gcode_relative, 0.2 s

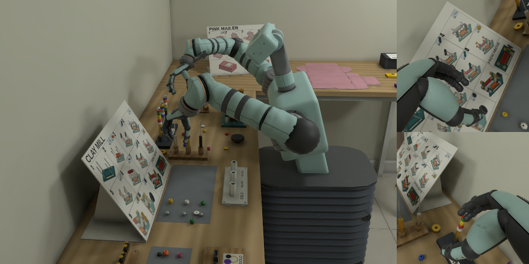R 503 -94 215, -19 46 -87, 86 51 9, 50, tips 13 8 104, 20 71 105, 5 71 106. L 452 360 228, 0 0 -100, -91 43 0, 40, tips 12 -13 104, 20 -66 105, 5 -66 105. Base. Camera 269 1475 783, 10 -90 -43, -100 -10 -2

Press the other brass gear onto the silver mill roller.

T1 G91 G1 X8.4 Y29.1 Z-20.7 A-5.2 B-4.3 C4.2 S50.5
T2 G91 G1 X0.1 Y0.4 Z-0.2 A0.0 B0.0 C0.0 S39.9
